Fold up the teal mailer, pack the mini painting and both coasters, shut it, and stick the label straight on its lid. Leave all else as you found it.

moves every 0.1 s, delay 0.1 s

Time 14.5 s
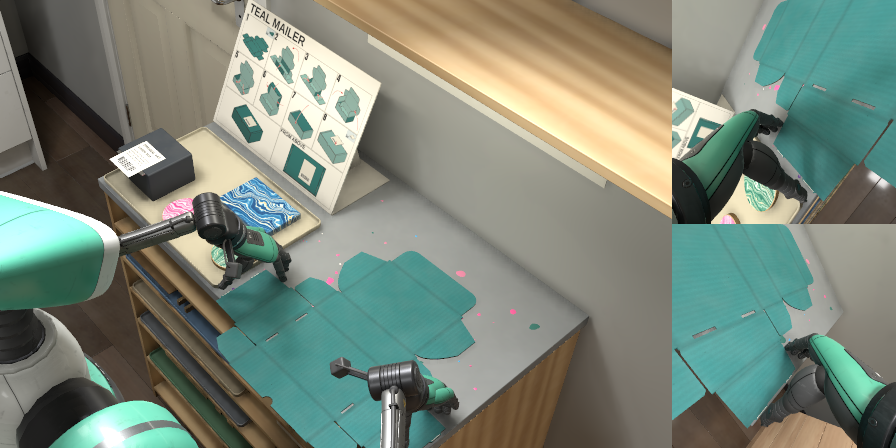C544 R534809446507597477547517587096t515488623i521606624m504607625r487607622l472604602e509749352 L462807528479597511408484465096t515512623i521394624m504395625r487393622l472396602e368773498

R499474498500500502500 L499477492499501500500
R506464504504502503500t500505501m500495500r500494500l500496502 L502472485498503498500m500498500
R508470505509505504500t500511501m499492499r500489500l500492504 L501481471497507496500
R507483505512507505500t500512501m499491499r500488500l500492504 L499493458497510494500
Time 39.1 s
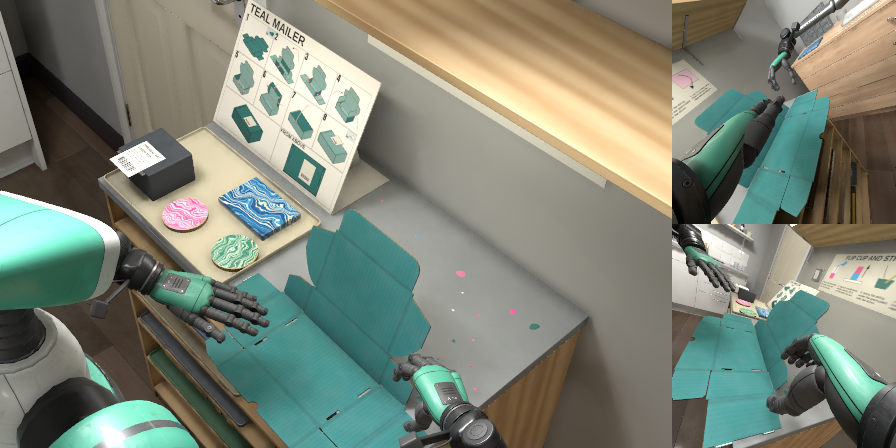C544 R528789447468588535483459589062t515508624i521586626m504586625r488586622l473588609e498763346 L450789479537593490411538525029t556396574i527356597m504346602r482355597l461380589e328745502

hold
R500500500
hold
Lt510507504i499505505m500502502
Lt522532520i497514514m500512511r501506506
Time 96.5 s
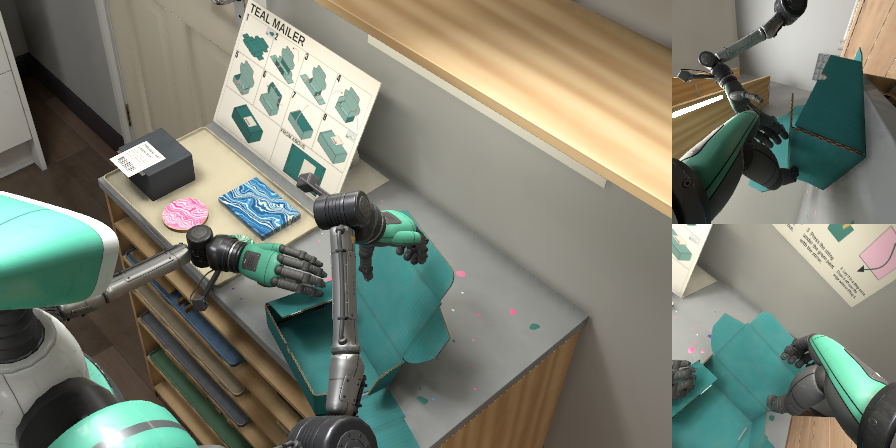C544 R523757494503600501576497565060t515510625i521585625m504585625r488585622l472585610e500748402 L491793511590543499469567567044t515483624i521423625m504424625r487423621l473421609e373783482

R536501524
R528511517502502498500
R517520508 Lt501499500
R506524503 Li501506500
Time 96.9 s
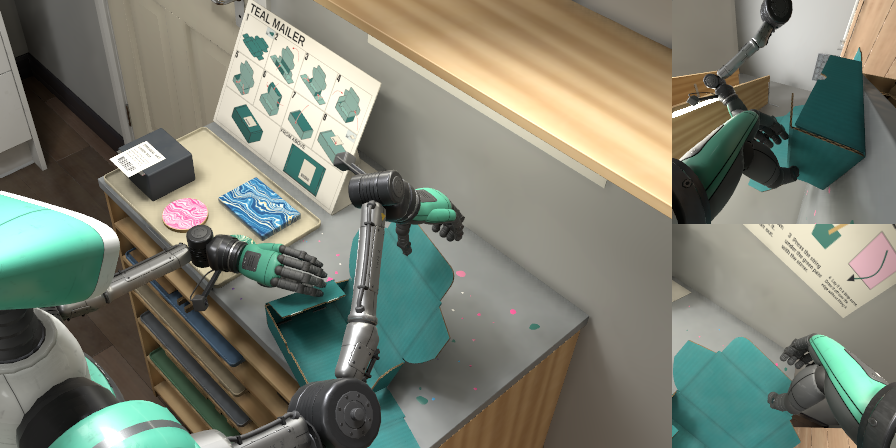C544 R538757505507600505579492561055t515512625i521582625m504583625r488584622l472585610e500739408 L491793511590543499469567567044t515483625i521424625m504424625r487423621l473421609e373784482

R499525499
R496523498
R493516497 Lt501499499
R489508495
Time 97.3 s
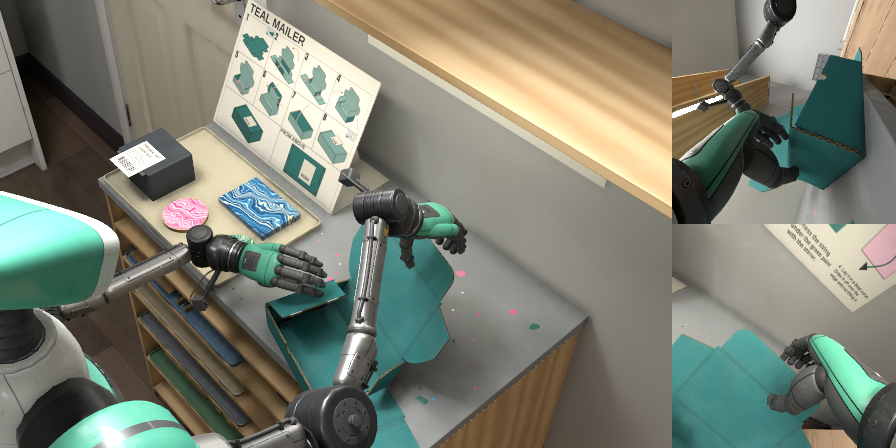C544 R539766505508600505579491561057t515511625i521582625m504583625r488584622l472585610e499744407 L491793511590543499469567567044t515483625i521424626m504424625r487423621l473421609e373784482

R485499493501500498500
R482495491502500497500
R479490490502500497500
R477489489503500497500
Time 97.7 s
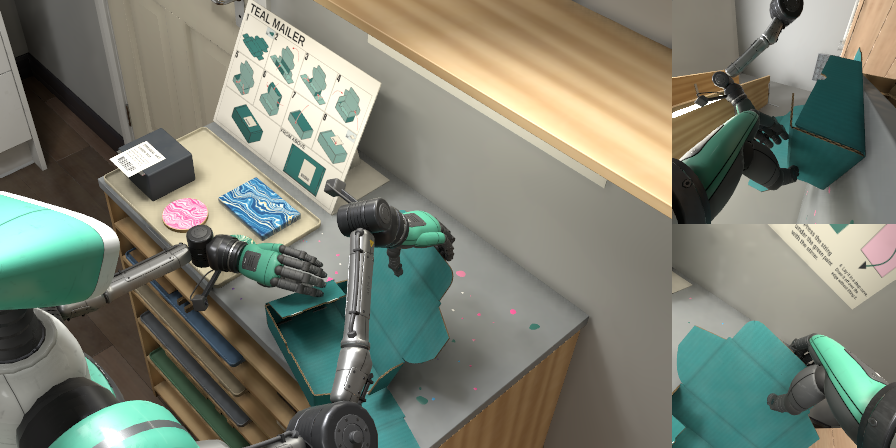C544 R533767503510599507579487561057t515511625i521583625m504583625r488584622l472585610e500748403 L491793511590543499469567567044t515483624i521424626m504424625r487423621l473421609e373784482

R476489489503500496500e503506488 Li500505499
R476490489503500496500
R475491488502499497500
R475493488502499497500 Li500502499
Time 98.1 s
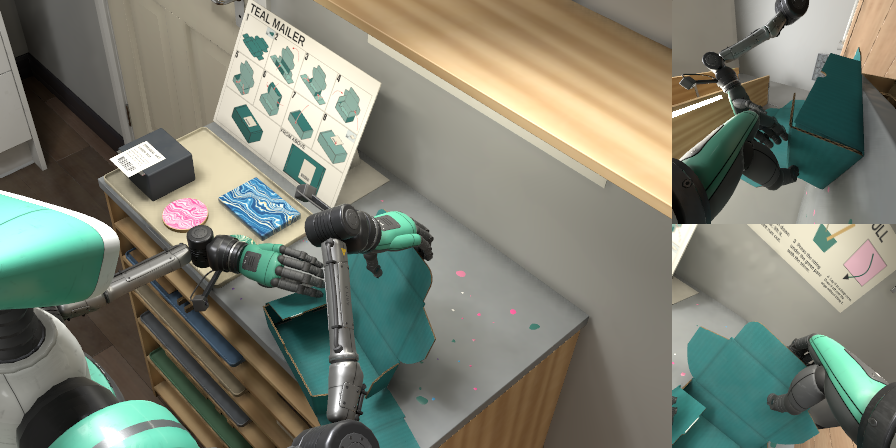C544 R524762498516598512578480560057t515511625i521583625m504583625r488584622l472585610e501751398 L491794511590543499469567567042t515482624i521426625m504424625r487423621l473421609e374783482

R475494488502500496500 Lt500500501
R474496488503500496500 Li500501500
R473497488503500496500
R476498489502500497500
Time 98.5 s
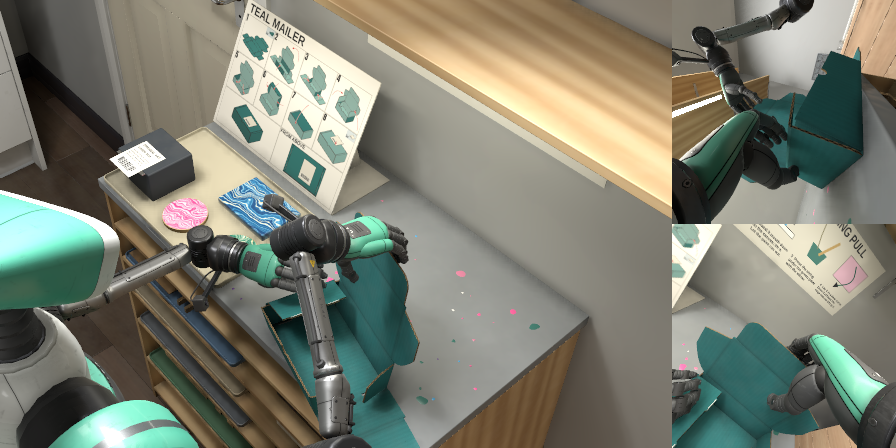C544 R514759493521596516576474559057t515511625i521583625m504583625r488584622l472585610e500755395 L491794511590543499468567567043t515483625i521426625m504424625r487423621l473421609e374783482

R484498493501500498500 Li501501500
hold
Li501500500
hold
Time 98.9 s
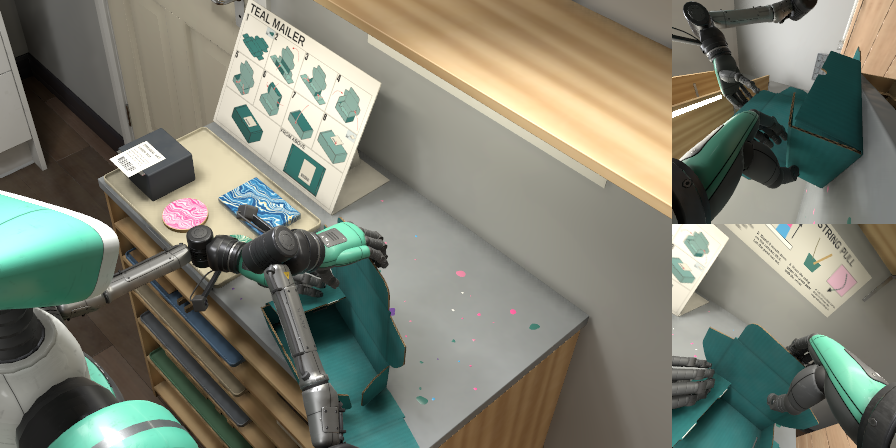C544 R507759490525595518575469559057t515511625i521583625m504583625r488584622l472585610e500757393 L491794511590543499468567567043t515483625i521425625m504424625r487423621l473421609e373783482

hold
R496500498
R492500496 Li500499500
R489501495 Li500499501
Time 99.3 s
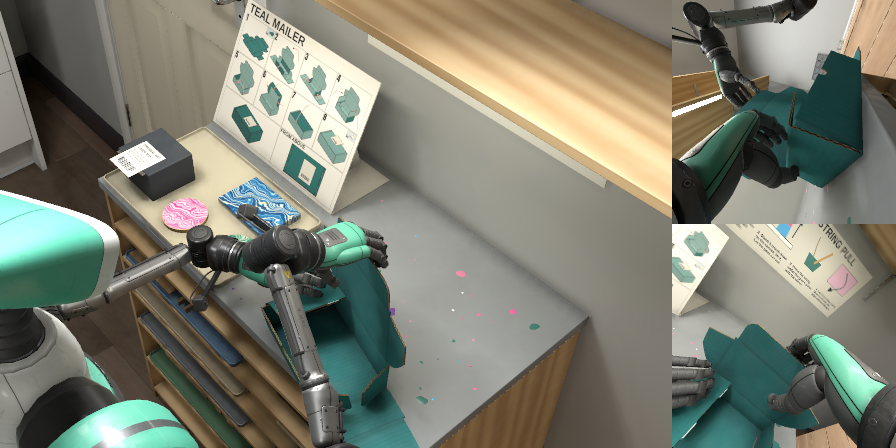C544 R507759490524595518575470559057t515511625i521583625m504583625r488584622l472585610e500757393 L491794511590543499468567567043t515483625i521425625m504424625r487423621l473421609e373783482

R490501495e501500499 L500500499501500500500
R494500497 L501501498505500502500
L501503498510500504500
L501503497512500505500
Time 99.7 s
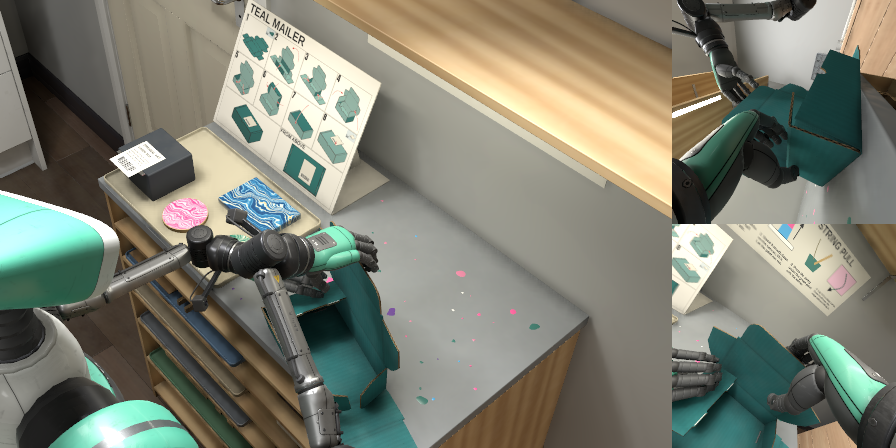C544 R503759488524595518575470559057t515511625i521583625m504583625r488584622l472585610e500758393 L491794511590544501468565569044t515482625i521423626m504424625r487423621l473421609e373783482

L501504497513500505500
R499500500 L500504497512500506500i500501499
L500503497512500506500
L501503497512500506500i501501499
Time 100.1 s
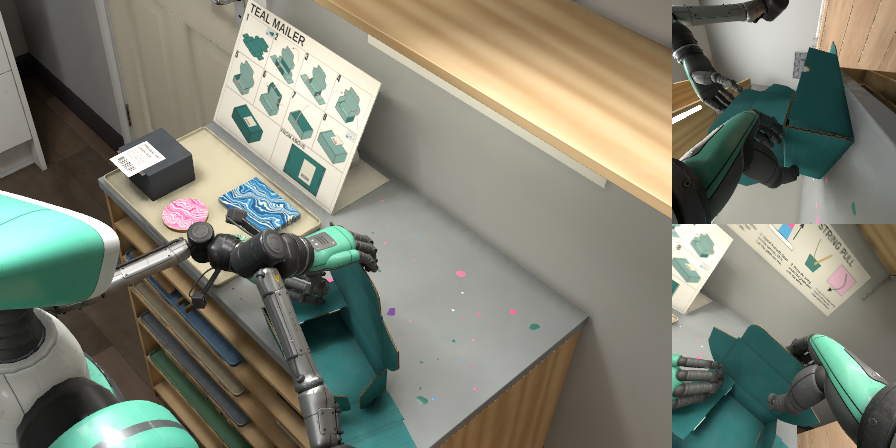C544 R503759488524595518575470559057t515511625i521583625m504583625r488584622l472585610e500758393 L491796510586550509463550579044t515482625i521424626m504424625r487423621l473421609e370782485

L501504497512500506500t500496500i501501500m500503500r500503500l500505501
L500505499511500506500t500494499i501499500m500505500r500505500l500507501
L500506499510501507500t500494499m500505500r500505500
L500507500510501508500m500505500r500505500l500504500
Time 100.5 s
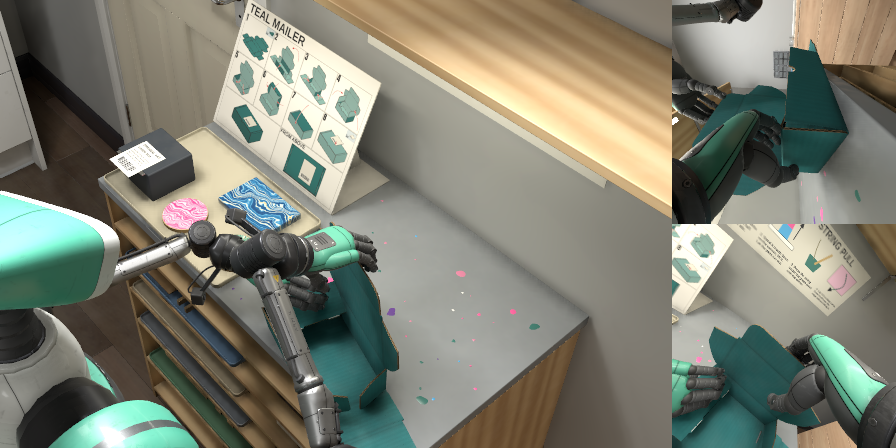C544 R503759488524595518575470559057t515511625i521583625m504583625r488584622l472585610e500758393 L491797510582554518459533585040t515480625i521424625m504426625r487426621l473425609e368780488

L500507500510501508500t500494499i500504500m500500499r500502500l500501500
L500507500508501509500
L500507500507501510500t500495499i500505500m500499500r500501500l500501500
L500507500505501511500t501495499i501504500m500501500
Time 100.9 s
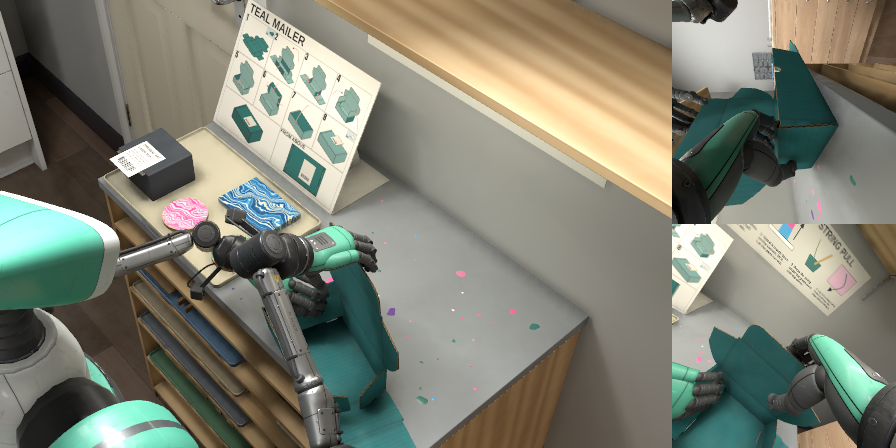C544 R503759488524595518575470559057t515511625i521583625m504583625r488584622l472585610e500758393 L491800510576560525458517589032t515474624i520424625m504429624r487430621l473428610e368778491

L500508500504501512500t501495499i501504500
L499508500503501513500t501494499i501505500m500502500r500501500l500501500
L499508500503501513500t502493499i501506499m500502500r500501500
L499507501502501510500t502492499i501507499m500502500
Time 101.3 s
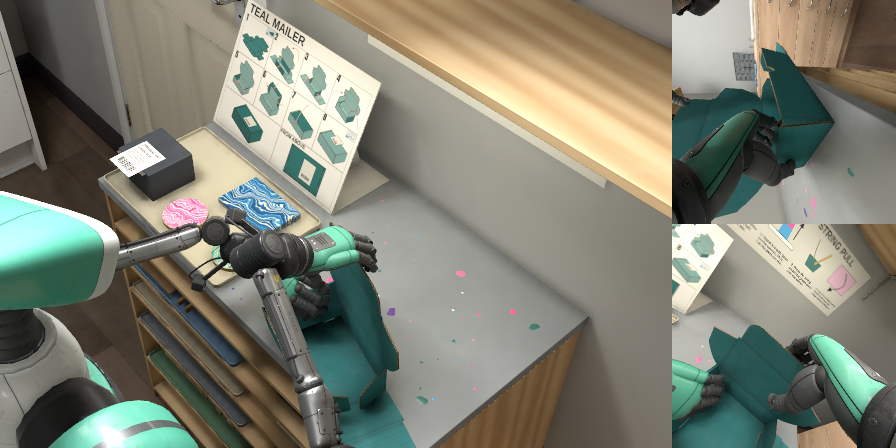C544 R503759488524595518575470559057t515511625i521583625m504583625r488584622l472585610e500758393 L491802510566569528457505590030t514472623i520425625m504430625r487431621l473429610e371775496

L498506502500501507500t503492498i501507499
Ri500499499 L497506503499500505500t503491498i501508499m500502500
L497506503498500504500t503491498i501509499m500503499
L497506504498500504500t503490498
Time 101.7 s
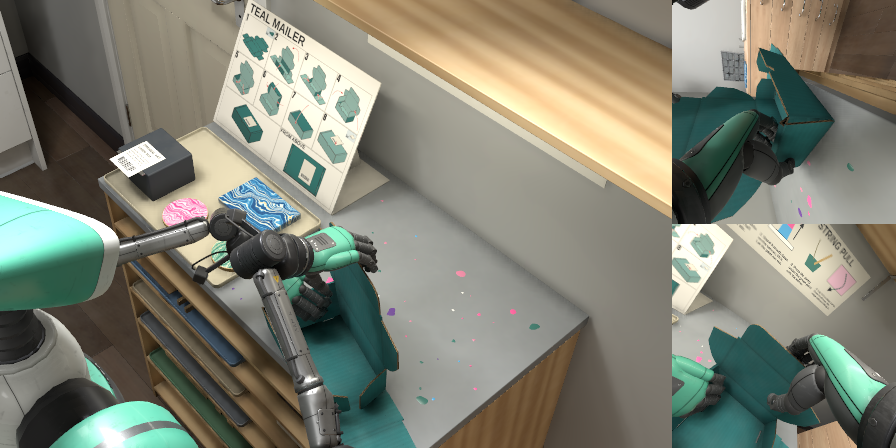C544 R503759488524595518575470559057t515511625i521583625m504583625r488584622l472585610e500758393 L490803510560575528457500590027t514470623i519426625m504430625r487432621l473430610e374773498

L497505504499501505500t503490497i501510498m500504498
Ri500500501 L498504503499500504500t503489497i501511498
L498503502499500503500t503489497i501512498m501505499
L498501502499500503500t503487496i501514498m501507499r500502500l500502500
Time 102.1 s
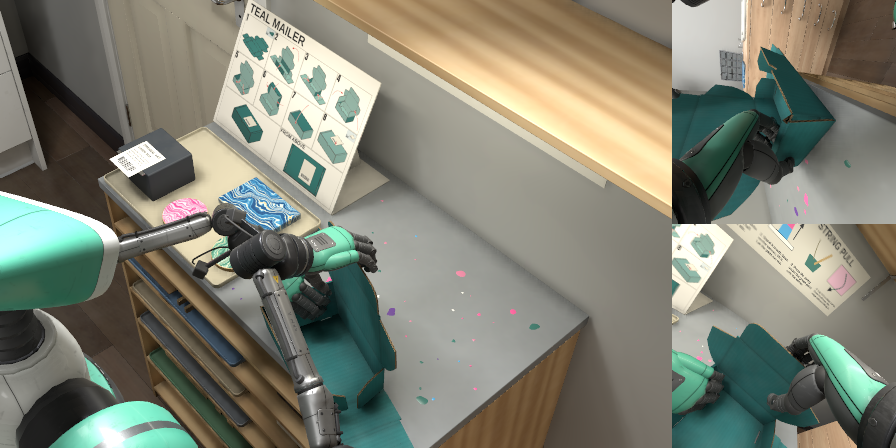C544 R503759488524595518575470559057t515511625i521583625m504583625r488584622l472585610e500758393 L490803511557578527457500590025t514468623i519426625m503430624r487432621l473430610e375772499

L498500502t503485496
L499500502499500503500t503484495i501514497m500507498r500502500
L499499502t503482494i500515497m500508498r500502500l500502500
L499498501499500502500t503481493i500516496
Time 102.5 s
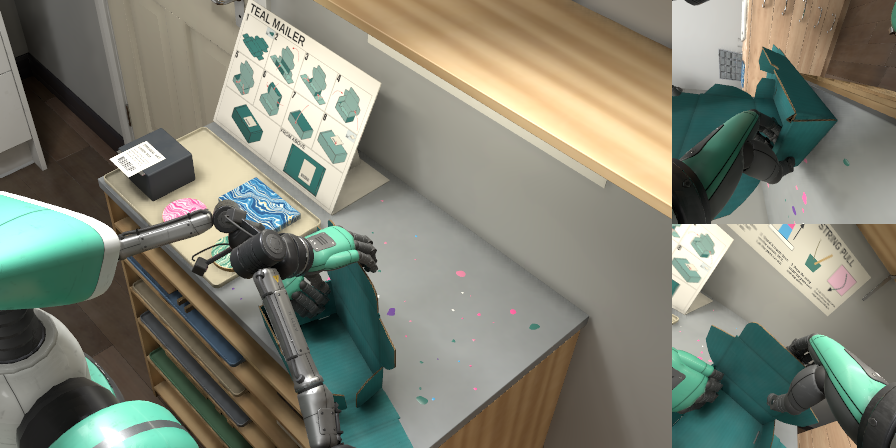C544 R503759488524595518575470559057t515511625i521583626m504583625r488584622l472585610e500758393 L489802512554580526457500590023t515468623i520427625m504431625r487434621l473431610e376771499

L499497501499500502500t502480493i500516496m500508498
L500497501t502478492i500517496m500508498r500501500l500501500
Lt502477491m500509497
Lt502475490i500518495r500501500l500502500
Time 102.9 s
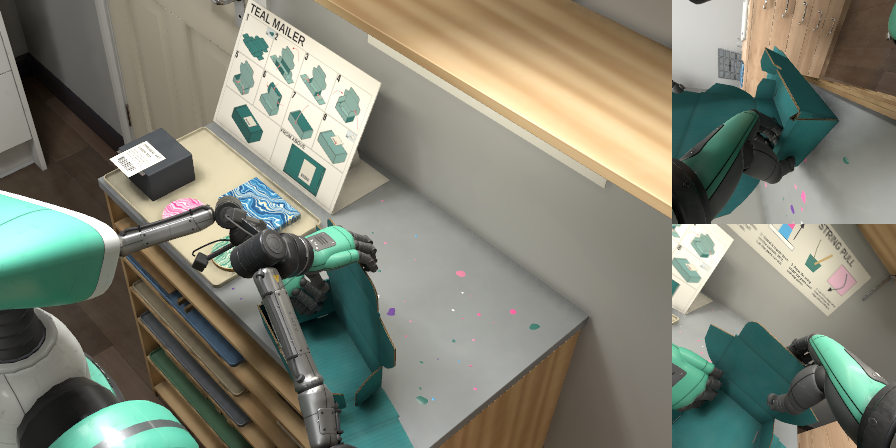C544 R503759488524595518575470559057t515511625i521583626m504583625r488584622l472585610e500758393 L489802512552582525457500590022t516468623i521429625m504433625r487435621l473433610e376771500

R500500500 Lt502474490m501509497r500502500
Lt502473489i499519495m501510497
Lt502472488i499520494
Lt502472488m501511496
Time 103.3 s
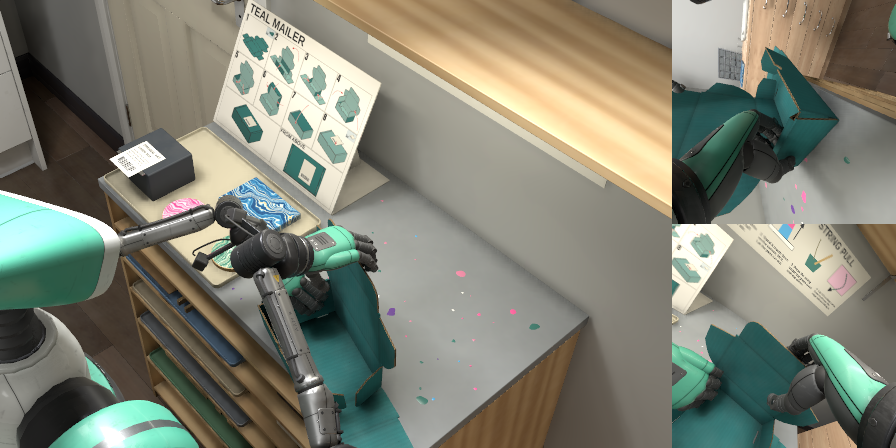C544 R503759488524595518575470559057t515511625i521583626m504583625r488584622l472585610e500758393 L489801512552582525457500590021t516467623i521429625m504433625r487437621l473435610e377771500

L499499499
hold
Lt503469486i499522493m500512495
Lt503467485i499523493m500513495r500501500l500502500
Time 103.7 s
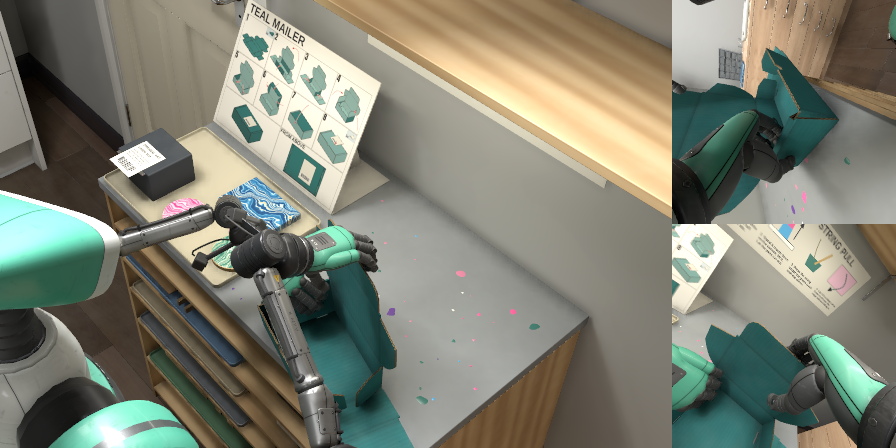C544 R503759488524595518575470559057t515511625i521583626m504583625r488584622l472585610e500758393 L489801512553581525457500590020t516467623i521430625m504433625r487437621l473435610e376771500

Lt503467484i499524492
L500500499t501482494i500512497m501507498l500501500
L499500497500500501500t501500500i501500500m501500500r500499500l500499500
L499499495500501502500t501501500i501499500m501499500r500498500l500497500
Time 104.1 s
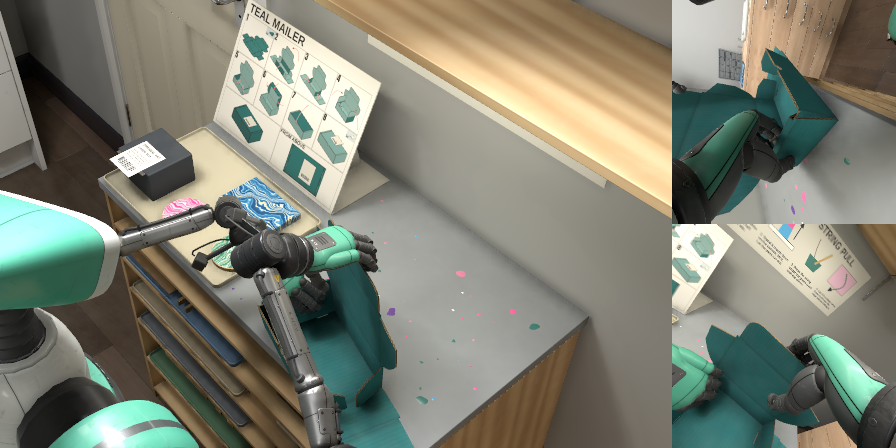C544 R503759488524595518575470559057t515511625i521583626m504583625r488584622l472585610e500758393 L489801512552582525457500590020t516467624i520430625m503433625r487438621l473436610e376771500

L499499495500501503500t500501500i500499500m500498500r500497500l500496500
L499499495498501504500t499501499i500499500m500497500r500497500l500496500
L499501496496500507500t499501499i500498500m500497500r500496500l500496500
L499503498495500510500t499501499
